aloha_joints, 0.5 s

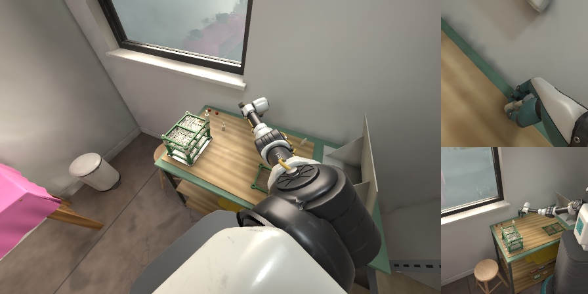R joints 34 39 37 13 -46 32, 472 -688 50, 0 0 -100, 59 -80 0, 12, tips 15 33 124, 24 59 125, 6 60 125, -10 42 57, -21 40 52. Torso joints 409. Base. Head -40 52. Camera 54 -55 705, 47 -40 -79, -64 -77 0
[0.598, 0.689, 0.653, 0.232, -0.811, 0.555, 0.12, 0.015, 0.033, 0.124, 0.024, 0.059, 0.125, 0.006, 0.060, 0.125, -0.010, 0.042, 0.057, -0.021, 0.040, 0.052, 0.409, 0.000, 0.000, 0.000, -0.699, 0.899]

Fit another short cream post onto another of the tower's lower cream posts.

[0.539, 0.628, 1.026, 0.155, -1.097, 0.642, 0.00, 0.017, 0.049, 0.119, 0.023, 0.051, 0.123, 0.006, 0.052, 0.122, -0.010, 0.042, 0.056, -0.021, 0.041, 0.052, 0.409, 0.000, 0.000, 0.000, -0.698, 0.899]
